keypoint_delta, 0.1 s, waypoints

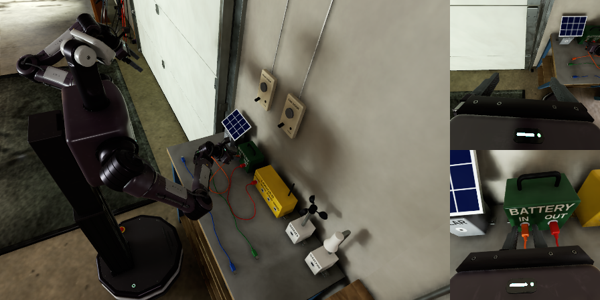R 133 1017 920, 74 57 36, 44 0 -90, 30. L -394 676 1218, 58 77 25, 35 4 -94, 110. Base. Camera 1909, 5 73 69, 100 -7 0

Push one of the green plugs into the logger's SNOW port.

R484479484486502515495501520 L501500500499500501499500501 B500500500
